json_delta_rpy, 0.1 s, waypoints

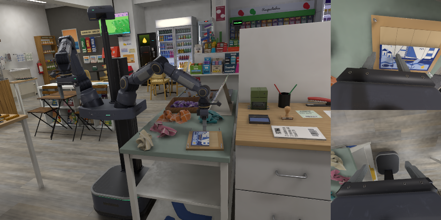R 446 5 305, 0 0 -100, 0 -100 0, 110. L 209 757 56, 3 0 -100, 99 13 3, 57. Base. Camera 1526 979 576, -90 -32 -28, -31 95 -8

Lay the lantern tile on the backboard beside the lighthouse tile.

{"right": {"position": {"x": -1.0, "y": 0.8, "z": -0.7}, "rotation": {"roll": 0.1, "pitch": -0.1, "yaw": 0.0}}, "left": {"position": {"x": -81.8, "y": -27.4, "z": 53.7}, "rotation": {"roll": -0.2, "pitch": 1.5, "yaw": -13.3}}, "base": {"forward": 0.6, "left": 0.0, "turn_left": 0.0}}
